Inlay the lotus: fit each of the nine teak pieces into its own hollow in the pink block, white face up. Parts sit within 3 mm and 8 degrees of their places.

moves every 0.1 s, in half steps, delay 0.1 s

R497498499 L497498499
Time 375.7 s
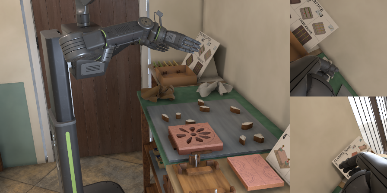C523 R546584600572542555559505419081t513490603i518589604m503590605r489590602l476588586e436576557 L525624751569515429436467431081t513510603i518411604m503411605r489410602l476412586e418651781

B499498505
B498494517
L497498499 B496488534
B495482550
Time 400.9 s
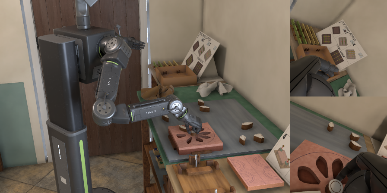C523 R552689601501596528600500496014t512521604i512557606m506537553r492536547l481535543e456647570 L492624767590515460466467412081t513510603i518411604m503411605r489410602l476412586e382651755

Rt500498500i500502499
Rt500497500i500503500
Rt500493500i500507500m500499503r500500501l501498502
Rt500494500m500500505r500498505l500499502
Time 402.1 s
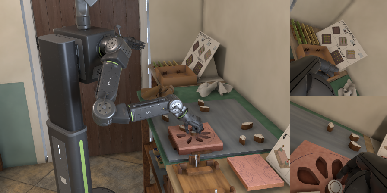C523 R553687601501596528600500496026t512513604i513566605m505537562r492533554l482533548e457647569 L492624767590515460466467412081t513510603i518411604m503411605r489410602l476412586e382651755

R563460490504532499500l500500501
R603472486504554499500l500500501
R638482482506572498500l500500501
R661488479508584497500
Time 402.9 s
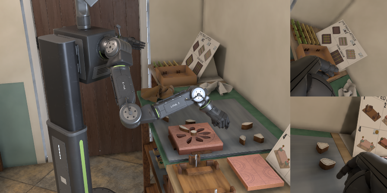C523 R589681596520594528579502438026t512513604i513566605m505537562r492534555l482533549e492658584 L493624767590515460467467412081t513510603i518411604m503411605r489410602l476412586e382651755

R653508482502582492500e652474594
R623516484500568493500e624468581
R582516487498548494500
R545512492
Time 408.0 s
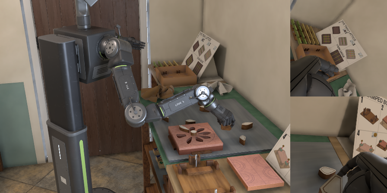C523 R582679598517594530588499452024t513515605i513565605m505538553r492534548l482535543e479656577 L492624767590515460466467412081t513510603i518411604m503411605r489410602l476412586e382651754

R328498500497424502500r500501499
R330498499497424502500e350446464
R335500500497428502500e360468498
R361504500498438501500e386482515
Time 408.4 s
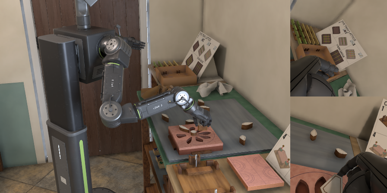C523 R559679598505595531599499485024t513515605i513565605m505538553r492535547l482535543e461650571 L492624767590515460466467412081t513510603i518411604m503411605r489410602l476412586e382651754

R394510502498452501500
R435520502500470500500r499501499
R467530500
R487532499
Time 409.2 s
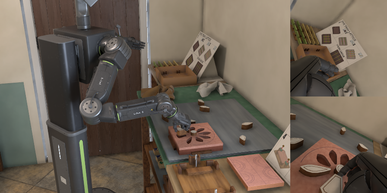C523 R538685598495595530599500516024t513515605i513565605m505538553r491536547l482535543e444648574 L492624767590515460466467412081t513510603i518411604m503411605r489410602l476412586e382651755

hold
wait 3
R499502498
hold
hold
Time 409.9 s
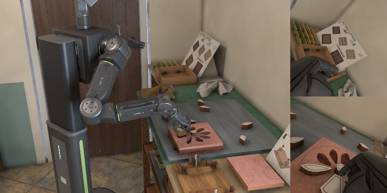C523 R538685598495595530599500516024t513515605i513565605m505538553r491536547l482535543e444648574 L492624767590515460466467412081t513510603i518411604m503411605r489410602l476412586e382651755

R500500500
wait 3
R497500499
R497504499
R496508498
R497508499
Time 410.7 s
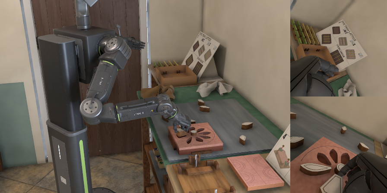C523 R538685598495595530599500516024t513515605i513565605m505538553r491536547l482535543e444648574 L492624767590515460466467412081t513510603i518411604m503411605r489410602l476412586e382651755

R498508501
R499508503503502501500
R500510500508502502500
R499512496513502501500
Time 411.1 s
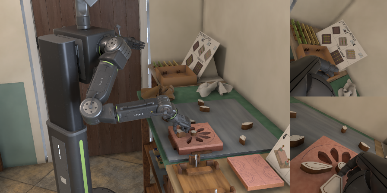C523 R538687598495595530599500516024t513515605i513565605m505538553r491536547l482535543e444648575 L492624767590515460466467412081t513510603i518411604m503411605r489410602l476412586e382651755

R500512493516500502500
R500512493516500502500
hold
hold
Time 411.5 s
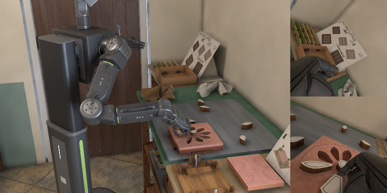C523 R538689598494593537599500515024t513515605i513565605m505538553r491536547l482535543e444649575 L492624767590515460466467412081t513510603i518411604m503411605r489410602l476412586e382651755

hold
hold
hold
Rt500506499i500495500
Rt501500500i500499500
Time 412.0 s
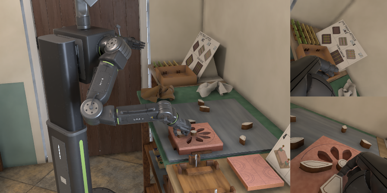C523 R538689598494592539599500515024t513515605i513565605m505538553r491536547l482535543e444649575 L492624767590515460466467412081t513510603i518411604m503411605r489410602l476412586e382651755

Rt500499500i500501500
Rt500498500i500501500
Rt500498500i500502500
Rt500497500i500503500
Rt500497500i500503500
Rt500497500i500501500m500499504r500500501l500500502
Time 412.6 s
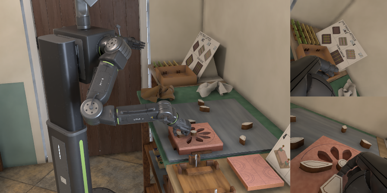C523 R538689598494592539599500515029t513512605i513569605m505538553r491536547l482535543e444649575 L492624767590515460466467412081t513510603i518411604m503411605r489410602l476412586e382651755

Rm500499506r500498505l500498504
Rm500499506r500499504l500499503
R497488499m500500505r500499506l501498504
R497468499m500500504l500500502
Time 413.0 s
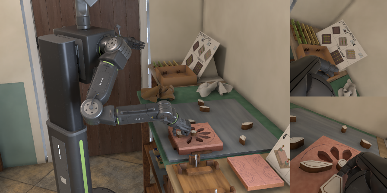C523 R538689598494592539599500515031t513509605i513569605m505537560r491534551l481534547e444649575 L492624767590515460466467412081t513510603i518411604m503411605r489410602l476412586e382651755

R502454511500498500500r500499504
R511450528r500500502l500500501
R528458561500494500500
R544470600498490501500l501500501
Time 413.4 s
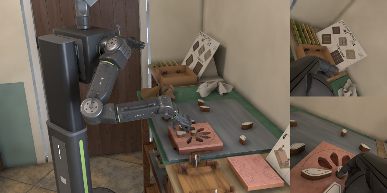C523 R539683600494592539599500516031t513509605i513569605m505537562r491534555l481533548e445648574 L492624767590515460466467412081t513510603i518411604m503411605r489410602l476412586e382651755

R557482632497488499500l501500501
R568488652497486499500
R570492659499486498500e626552535
R571492664499486498500
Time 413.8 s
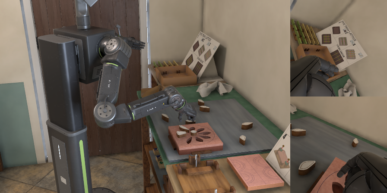C523 R548680619491592537598501522031t513509605i513569605m505537562r491534555l482533549e457652573 L492624767590515460467467412081t513510603i518411604m503411605r489410602l476412586e382651755

R572494666499486498500
R572494666498486497500e647528557
R572496666498486497500e653510556
R572496666498486497500e647502569
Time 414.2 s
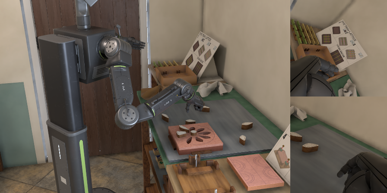C523 R559680645488593536596501530031t513509605i513569605m505537562r491534555l482533549e478659581 L492624767590515460467467412081t513510603i518411604m503411605r489410602l476412586e382651755

R571498664498486497500e639502589
R571500664499486498500
R571502664499486498500
R571504664501486497500
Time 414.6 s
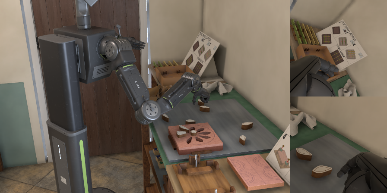C523 R570680670486593533593501537031t513509605i513569605m505537562r491534555l482533549e500660593 L493624767590515460467467412081t513510603i518411604m503411605r489410602l476412586e382651754

R564508647499488496500
R551516619499490496500
R533518581
R516514547501496497500
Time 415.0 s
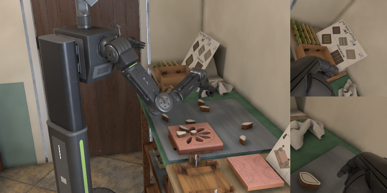C523 R580682691484594531591501542031t513509605i513569605m505537562r491534555l482533549e514659612 L493624768590515460467467412081t513510603i518411604m503411605r489410602l476412586e382651754

hold
hold
hold
hold
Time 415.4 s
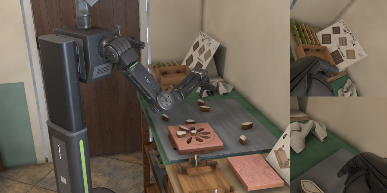C523 R581684695485594531590500544031t513509605i513569605m505537562r491534555l482533549e516658618 L492624767590515460467467412081t513510603i518411604m503411605r489410602l476412586e382651754

hold
R486518523
R476536544500498500500
R469552556
R472556552
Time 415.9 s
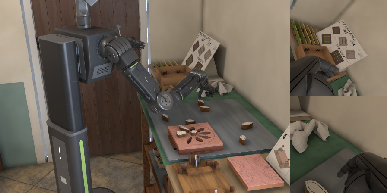C523 R579687699485594531590500544031t513509605i513569605m505537562r491534555l482533549e515659619 L492624767590515460467467412081t513510603i518411604m503411605r489410602l476412586e382651754

R481548536
R487536520
R494522509
hold
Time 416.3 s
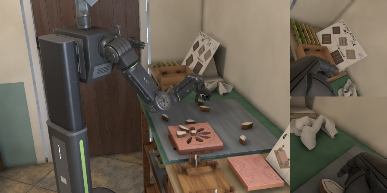C523 R577694705484594531590500544031t513509605i513569605m505537562r491534555l482533549e513661624 L492624768590515460467467412081t513510603i518411604m503411605r489410602l476412586e382651754

hold
R497500499
hold
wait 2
Rt500503500i500497500
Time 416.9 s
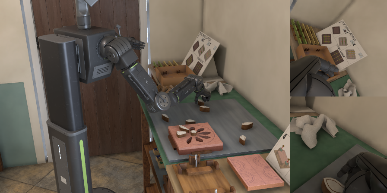C523 R576695705485594531590500544031t513509605i513569605m505537562r491534555l482533549e512662625 L492624767590515460466467412081t513510603i518411604m503411605r489410602l476412586e382651754

Rt500508500i500492500
Rt500512500i500488500
Rt500511500i500488500
Rt500511500i500489500
Rt500504500i500494500
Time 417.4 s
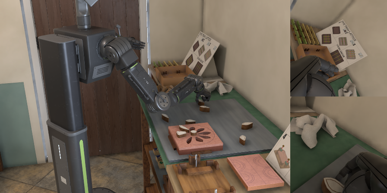C523 R576695705485594531590500544016t513519605i513558605m505537562r491534555l482533549e512662625 L492624767590515460466467412081t513510603i518411604m503411605r489410602l476412586e382651754

Rt500500499i500498499
Rt500505498i501494498m500500499
Rt501510497i502490497m500500497r500500497l500500498
Rt501512497i502489497
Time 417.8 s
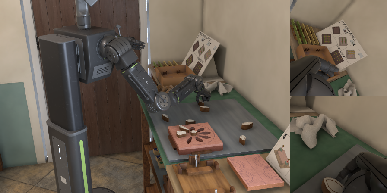C523 R576695705485594531590500544012t513521604i513555605m505537562r491534555l482533549e512662625 L492624767590515460466467412081t513510603i518411604m503411605r489410602l476412586e382651754

R499494498m500500497
R499474498m500500497r500500498l501501498
R499450496r500500498
R495426477503506501500m500500497r500500498l501501498
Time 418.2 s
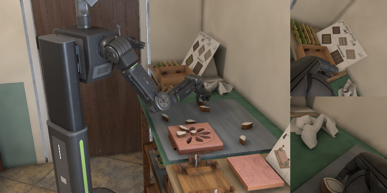C523 R576695705485594531590500544011t513522604i513554605m505537558r491534552l482534547e512662625 L492624767590515460466467412081t513510603i518411604m503411605r489410602l476412586e382651754

R490416452503516501500
R482426407503534501500m500500498r500500498l500500498
R476444368501550502500m500500498
R471464338503562501500
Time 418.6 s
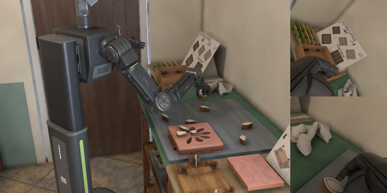C523 R575682697488593534594499535011t513522604i513554605m505537555r492534550l482534545e510662616 L492624768590515460466467412081t513510603i518411604m503411605r489410602l476412586e382651754

R468478323504568502500m500500498r500501498l500501499
R467488317503570501500
R466494315503572501500
R464498313503572501500
